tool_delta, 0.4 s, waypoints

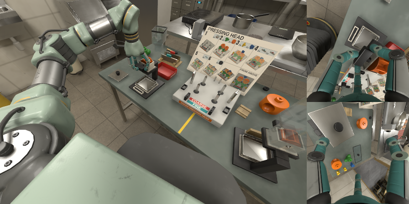R 500 108 97, 35 83 43, 89 -44 12, 142, tips 0 -82 147, 71 41 147, -71 41 147. L -84 380 530, 5 100 5, -32 -3 95, 44, tips 0 41 146, 5 -3 146, -37 -22 146. Base. Head 27 52. Camera 562, 0 79 61, 100 0 0

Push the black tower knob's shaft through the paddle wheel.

R500500500m500500500 L502499486498501500537t500515500i529484501m488494500 B500500500 E500500
